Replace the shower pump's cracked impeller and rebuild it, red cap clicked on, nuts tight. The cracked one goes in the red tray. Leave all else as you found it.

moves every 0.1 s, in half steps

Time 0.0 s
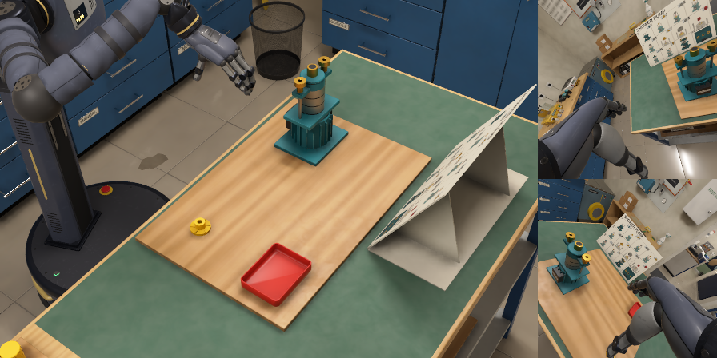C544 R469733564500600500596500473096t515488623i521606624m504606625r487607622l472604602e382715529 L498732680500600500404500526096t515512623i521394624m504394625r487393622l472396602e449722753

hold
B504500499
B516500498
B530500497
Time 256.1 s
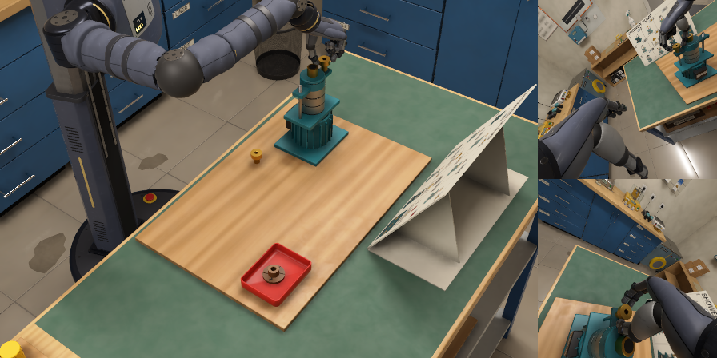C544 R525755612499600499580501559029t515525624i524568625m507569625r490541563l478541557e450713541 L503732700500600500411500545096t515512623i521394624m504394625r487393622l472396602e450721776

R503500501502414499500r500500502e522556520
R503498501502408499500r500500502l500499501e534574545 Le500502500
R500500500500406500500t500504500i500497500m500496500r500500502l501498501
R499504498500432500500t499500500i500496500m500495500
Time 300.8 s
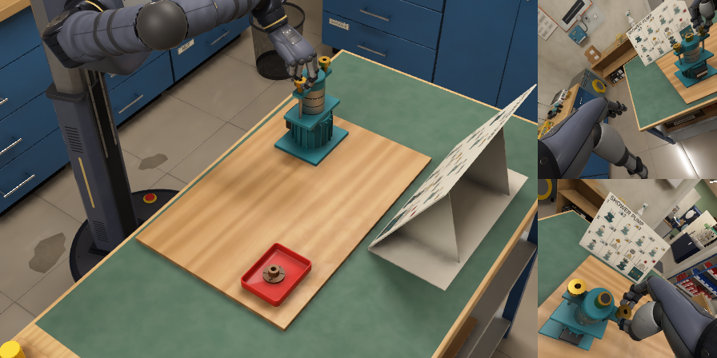C544 R510755592500600500567500426019t514529624i524562625m506564625r490542557l478541551e444688546 L503732701500600500411500545096t515512623i521394624m504394625r487393622l472396602e450721776

R499502498500610500500t503522493m500490496r499501499l500501499e551486591
R499500498501610502500t502521493r499501499
R499500498501610502500t502520493i498491497m499491496e545516574
R499500498501610502500t502519494i498492497
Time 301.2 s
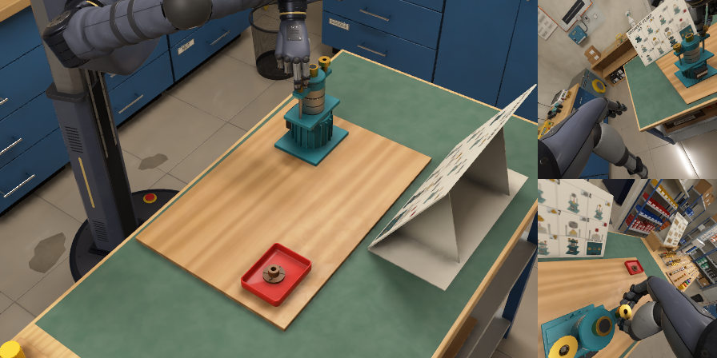C544 R510755592500600500490500401019t514529624i524562625m506564625r490542556l478542551e454688563 L503732700500600500411500545096t515512623i521394624m504394625r487393622l472396602e450721776

R499502498498610501500r500501500e532520562
R499500498498610501500t503522493i498490497m500490496
R498500501500592500500t502513497i499495499m500495499e519522537
R500500500500558500500t500501500i500499500m500499500r500499500
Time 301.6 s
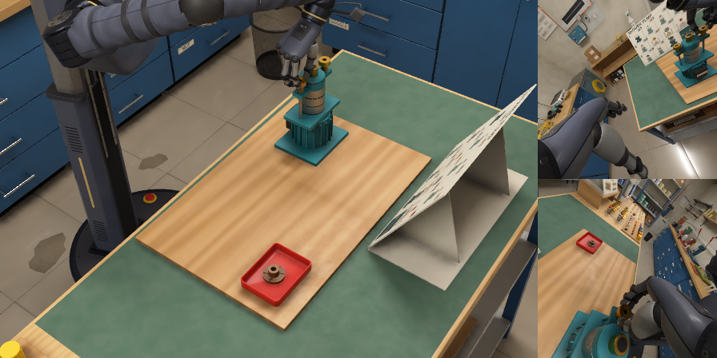C544 R510755592500600500426500433020t514529624i524563626m506564625r490543556l478542551e460693574 L503732700500600500411500545096t515512623i521394624m504394625r487393622l472396602e450721776

R500500500500506500500t500499500i500501500m500501500
R499500498502444499500t500497500i500502500m500502500
R499500498502404499500t500497500i500504500m500504500e474454475
R498500501500392500500
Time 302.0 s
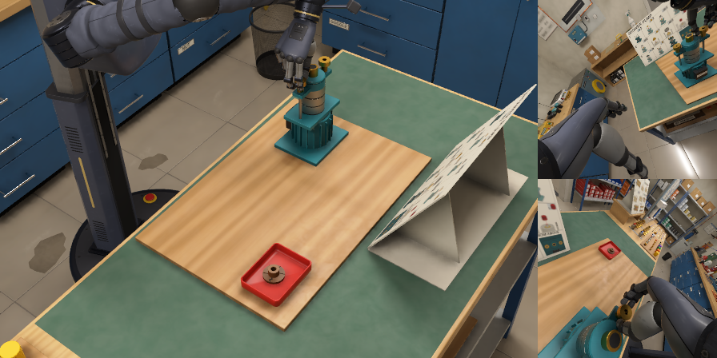C544 R510756592500600500462500407026t515525624i524566626m506567625r490542556l478542551e458689572 L503732700500600500411500545096t515512623i521394624m504394625r487393622l472396602e450721776

R497500499499390498500t499498500m500501500
R499500498500390500500e459466442
R500500500500390500500i500501500r500500502l500499501
R500498500500392500500t501500500m500501500r500500504l500499503e450484424
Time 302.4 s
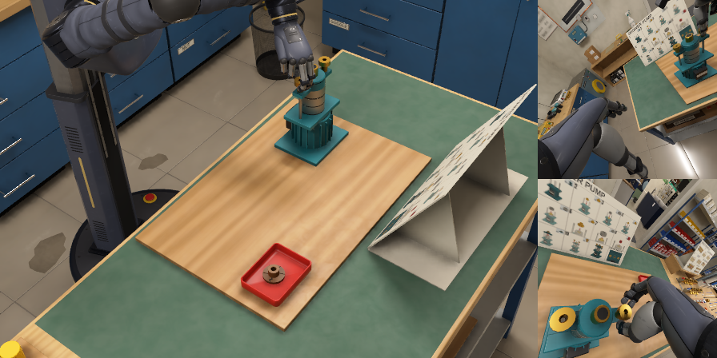C544 R510756592500600500544500410029t514524624i524568626m506568625r490542557l478541551e450682560 L503732700500600500411500545096t515512623i521394624m504394625r487393622l472396602e450721776

R500498500502392499500t501501500i500501500r500499503l501498506
R499498498502390499500r500498506l500500504e443510410
R499500498502392499500r500499505l500500502
R499500498502394499500r500500504l500500502e445532418
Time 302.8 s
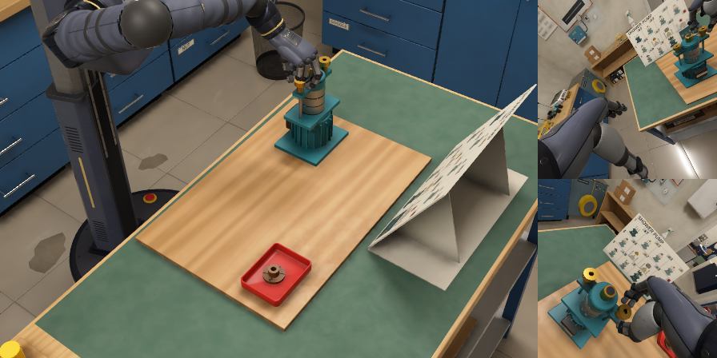C544 R510756592499600500596500471029t515525624i524568626m506569625r490540564l478540556e438683542 L503732700500600500411500545096t515512623i521394624m504394625r487393622l472396602e450721776

R499500498502400499500r500500502
R502500499502412499500r500500502
R504500498502422499500l501500501
R504500498502436499500t500505500i500494500m500495500l501499502
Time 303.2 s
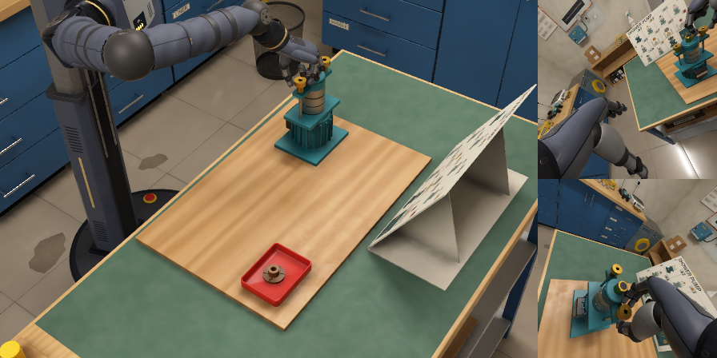C544 R510755592500600499594500535029t515525624i524568626m506569625r490540566l478540558e430692530 L503732700500600500411500545096t515512623i521394624m504394625r487393622l472396602e450721776

R501500497503456501500e494524485
R499502498501490502500t500505500m500495500
R500502500500536500500t500504499i499497499m500499499
R498500501500566500500t501514495i498492497m500495497r500500498l500500498e509470522
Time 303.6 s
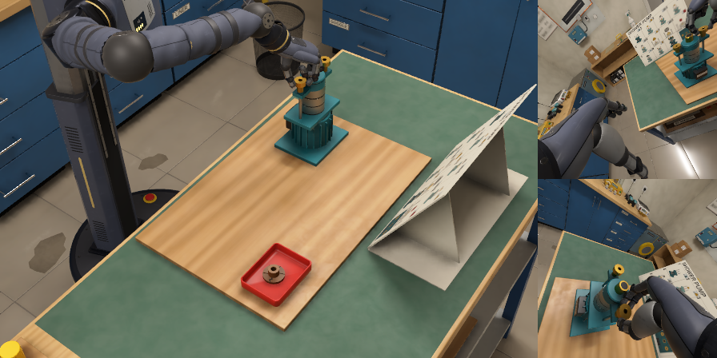C544 R510756592500600500596500530021t514528624i524565626m506564625r490540566l479539559e430693529 L503732700500600500411500545096t515512623i521394624m504394625r487393622l472396602e450720776

R500500500500580500500t503524491i498488495m500491495r500500497e524496521
R502500499500594500500t505525491i498486495m500489495l501500497e542500534
R502498499500604500500i498485495r500500497
R503498501498610501500r500500497l501501497
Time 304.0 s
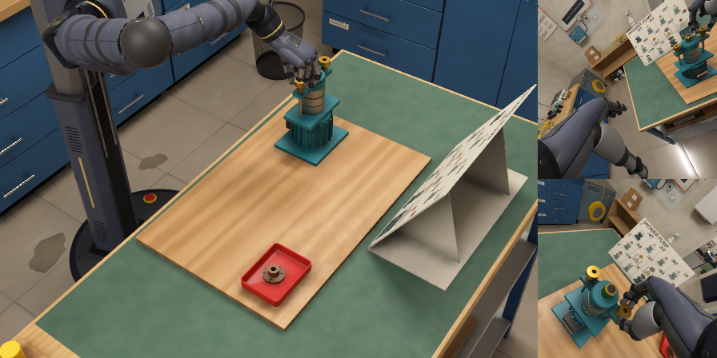C544 R510756592500600501592501460018t514530624i524564625m506563624r490540562l479539556e437690537 L503732700500600500411500545096t515512623i521394624m504394625r487393622l472396602e450721776

R503498501498612501500t505525491r500500497e563474587
R502498499498612501500m499491497r500500497l500500498
R502498499498612501500i497487496r500501497l500500498e553486594
R502498499498612501500
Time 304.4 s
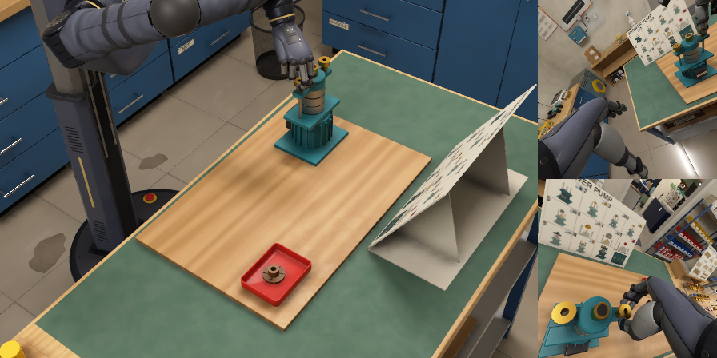C544 R510756592500600501531501405018t513530624i524563625m506563624r490541559l479540553e449686555 L503732700500600500411500545096t515512623i521394624m504394625r487393622l472396602e450721776

R502498499498610501500e545514576
R501498497498610501500t506525491r500501498l500501499
R499500498499612503500e533520564
R499500498501612502500t507524492m500492497l500501499e526522556
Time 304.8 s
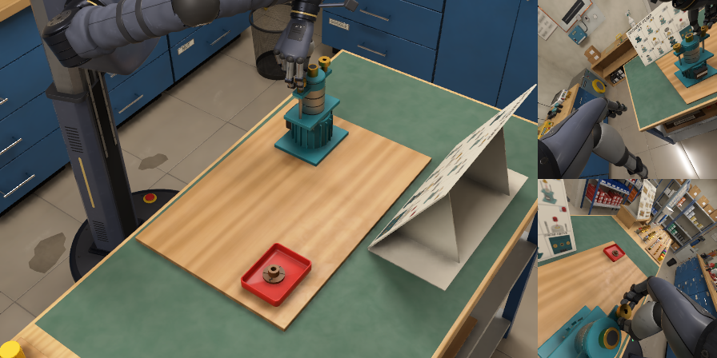C544 R510756592500600500451500413018t514530624i523563625m505562624r490542557l478541552e458690570 L503732701500600500411500545096t515512623i521394624m504394625r487393622l472396602e450720776

R501498497500594500500t503514496i499493498m500496498e520522539
R501498497500560500500t500501500i500499500m500499500r500500501l500499501
R499498498500510500500t499499500i500501500m500501500l500499501
R499500498501448502500t500497500i500502500m500502500e487476493
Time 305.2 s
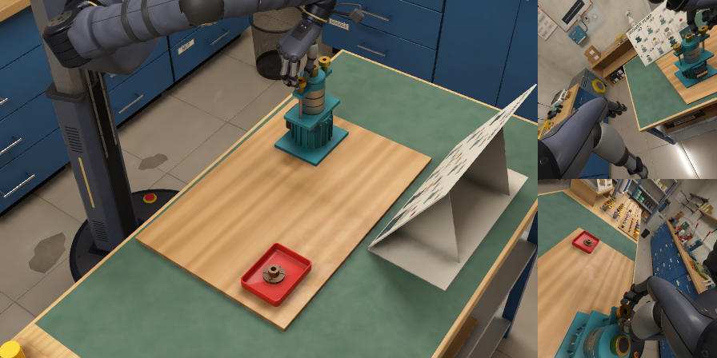C544 R510756592500600500429500429022t513528624i524565626m505564625r490542558l478540552e460693575 L503732700500600500411500545096t515512623i521394624m504394625r487393622l472396602e450721776

R499500498501406502500t501497500i500504500m500504500
R498500501500390500500
R498500501500390500500t499498500e463458454
R498500501500390500500t498498500
